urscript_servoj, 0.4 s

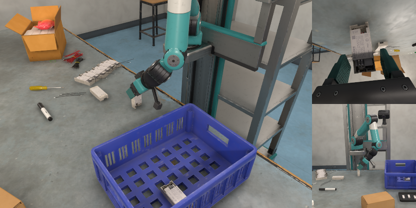R joints -38 45 128 41 26 -71, 548 -56 843, 8 -69 -72, 99 12 0, 64. Torso joints 643. Camera 1024 659 1394, -51 -63 -59, -77 63 -1
servoj([-0.6656, 0.7902, 2.2345, 0.7213, 0.4564, -1.2393])
rq_move(82)
set_torso([0.643])

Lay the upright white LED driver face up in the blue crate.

servoj([-0.7806, 0.9662, 2.1302, 0.9477, 0.5831, -1.2351])
